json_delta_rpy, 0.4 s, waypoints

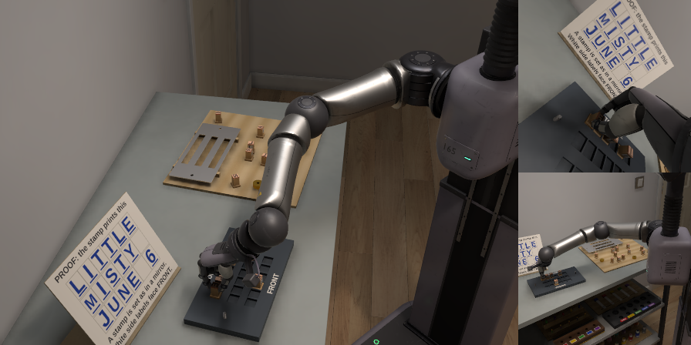R 646 -158 45, 2 -3 -100, 53 -85 4, 3, tips 12 28 104, 13 50 105, 5 38 53, -8 36 47. Base. Camera 1098 513 935, -51 -61 -61, -77 64 0

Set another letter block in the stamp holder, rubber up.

{"arm": {"position": {"x": 0.0, "y": 0.0, "z": -4.0}, "rotation": {"roll": 0.7, "pitch": 0.5, "yaw": 0.4}, "grip": 0.00, "thumb": {"thumb_x": 1.4, "thumb_y": 14.5, "thumb_z": -4.9}, "index": {"index_x": 2.3, "index_y": -14.0, "index_z": -5.0}, "middle": {"middle_x": 0.0, "middle_y": 0.0, "middle_z": -0.1}, "ring": {"ring_x": 0.0, "ring_y": -0.9, "ring_z": -0.1}}, "base": {"forward": -0.4, "left": -0.1, "turn_left": 0.0}}
